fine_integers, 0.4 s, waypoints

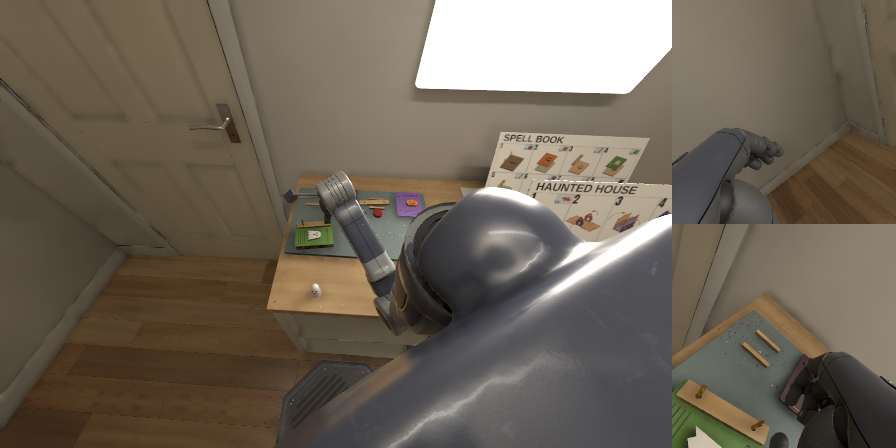R 459 -337 87, 3 1 -100, 79 -61 2, 15, tips 17 25 107, 18 68 108, 6 43 74, -10 40 66, -21 39 59. L 310 393 299, 35 -11 -93, -84 -48 -25, 96, tips 15 12 123, 21 -106 124, 4 -106 125, -13 -107 122, -28 -104 102. Base. Head -41 52. Camera 89 -49 627, 46 -41 -79, -66 -75 0
45870,-33661,8716,28109,13887,436,1532,1690,2525,10664,1751,6803,10763,617,4310,7400,-962,4034,6574,-2099,3928,5925,31023,39293,29880,-25731,15588,-5537,9600,1501,1197,12309,2110,-10564,12424,399,-10618,12530,-1256,-10691,12154,-2816,-10436,10223,0,0,0,-7202,9021

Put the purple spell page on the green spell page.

44785,-36440,9303,25674,15215,1084,2914,1490,1625,10664,1551,7803,10763,618,4351,7336,-965,3991,6542,-2076,3923,5923,31045,39280,29882,-25736,15591,-5533,9600,1500,1195,12310,2110,-10563,12425,399,-10616,12531,-1257,-10692,12153,-2816,-10435,10223,8,3,-2,-7190,9020
